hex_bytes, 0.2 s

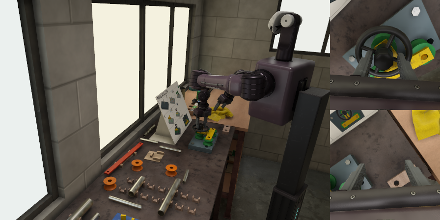R 409 639 1689, -31 88 36, 77 1 64, 76. L 264 706 1518, 0 100 0, 88 0 47, 47. Base. Camera 822, 2 37 93, 100 -4 0

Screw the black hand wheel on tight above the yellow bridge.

8008008008008008004F38017FC7FE80B7FF7F5933800800800
